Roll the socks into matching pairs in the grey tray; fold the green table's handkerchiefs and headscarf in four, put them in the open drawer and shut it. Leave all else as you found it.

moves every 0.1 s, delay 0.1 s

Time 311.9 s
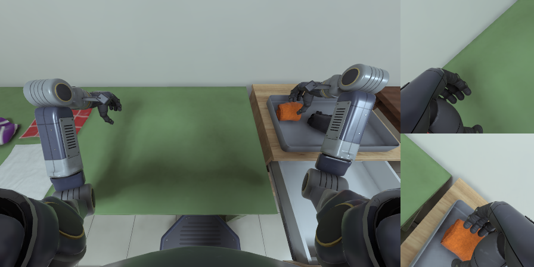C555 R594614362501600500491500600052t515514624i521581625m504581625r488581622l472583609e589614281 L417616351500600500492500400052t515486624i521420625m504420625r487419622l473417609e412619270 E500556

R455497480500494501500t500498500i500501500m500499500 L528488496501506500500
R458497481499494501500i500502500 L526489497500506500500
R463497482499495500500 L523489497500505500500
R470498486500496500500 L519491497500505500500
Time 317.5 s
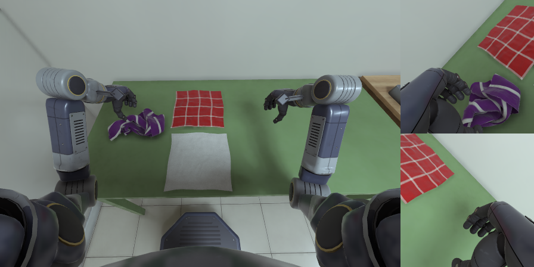C555 R568613350500600500478500598051t515514624i521580625m504580625r488581622l472583609e580621278 L433609349500600500480500402052t515486624i521420625m504420625r487419622l473417609e413616276 E500556

R478500519 L522500519
R473502524 L527501525
R470502526 L529502527500499500500
R469502527 L530503528
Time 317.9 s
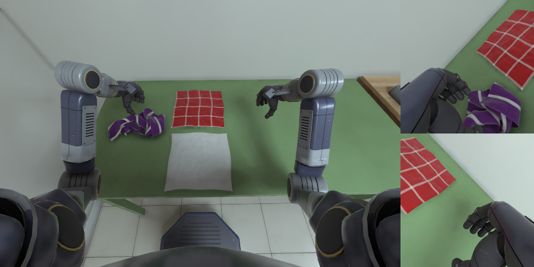C555 R560613358500600500478500598051t515514624i521580625m504580625r488581622l472583609e579619283 L441609357500600499480499402052t515486624i521420625m504420625r487419622l473417609e415614282 E500556

R468503528 L531504528501499500500
R468504528 L531506528
R469505528 L529507528
R471507527 L527509527
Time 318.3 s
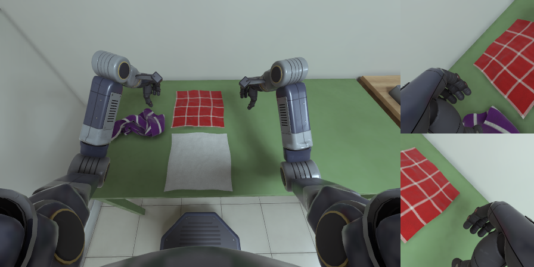C555 R546615370500600499478500598051t515514624i521580625m504580625r488581622l472583609e574614291 L454612370499600499481499402052t515486624i521420625m504420625r487419622l473417609e421609292 E500556

R474509526 L525511525501499499500
R477510523 L521512523
R480510521 L517513521501499500500
R484511519 L513514519
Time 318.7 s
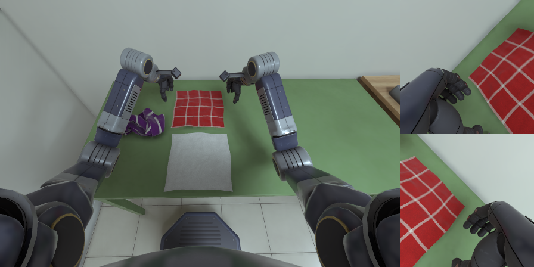C555 R534619382500600499478501598051t515514624i521580625m504580625r488581622l472583609e569610298 L465617382500600499482499402052t515486624i521420625m504420625r487419622l473417609e427606298 E500556

R488514517 L510517516e506495506
R490519514 L508523514
R492525512 L507529512
R494531510 L505533509
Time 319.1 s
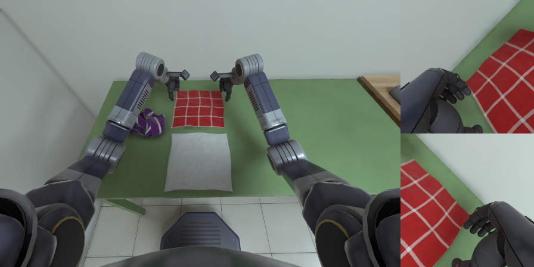C555 R528626390500600500478500598051t515514624i521580625m504580625r488581622l472583609e565608301 L470625390500600500483500402052t515486624i521420625m504420625r487419622l473417609e431604301 E500556

R496532508 L504533507
R497530506 L503531506
R498526504 L501526504
R500515501 L500515501
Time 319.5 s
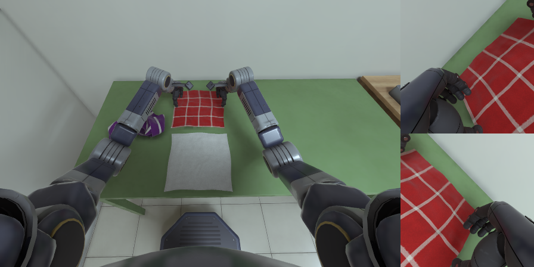C555 R525640395500600500478500598051t515514624i521580625m504580625r488581622l472583609e562609300 L472640394500600500483500402052t515486624i521420625m504420625r487419622l473417609e434607300 E500556

R500504499 L500504499500499500500
R500499499
hold
hold
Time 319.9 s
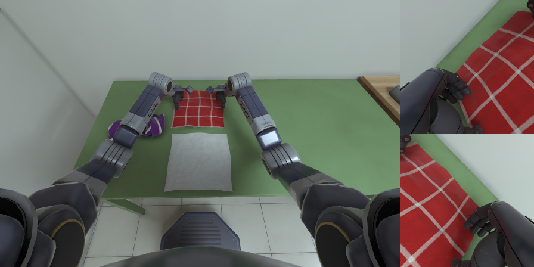C555 R525644395500600500478500598051t515514624i521580625m504580625r488581622l472583609e562610299 L472644395500600500483500401052t515486624i521420625m504420625r487419622l473417609e435608299 E500556

hold
hold
L500498500
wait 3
R500502498 L500503498
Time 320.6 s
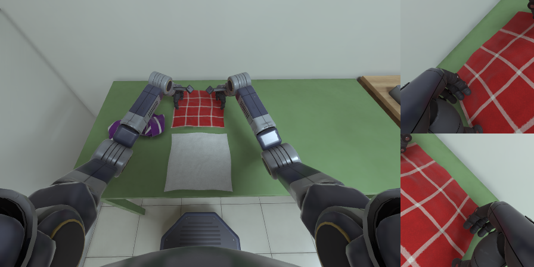C555 R525644395500600500478500598051t515514624i521580625m504580625r488581622l472583609e562610299 L472644395500600500483500401052t515486624i521420625m504420625r487419622l473417609e435607299 E500556

R500506498 L500507497
R499509498e502500500 L499509497
R499510498 L499509497
R500509498 L500509497
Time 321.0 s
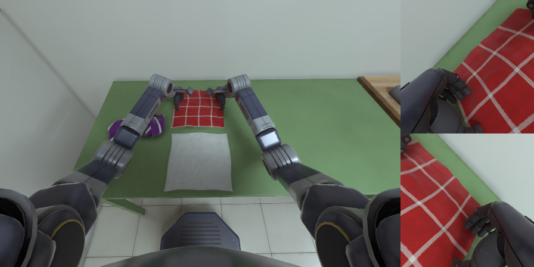C555 R525647395500600500478500598051t515514624i521580625m504580625r488581622l472583609e562611299 L472647395500600500483500401052t515486624i521420625m504420625r487419622l473417609e435608299 E500556

R499507497 L500508498
R499504498 L500504498
hold
Rm500501500
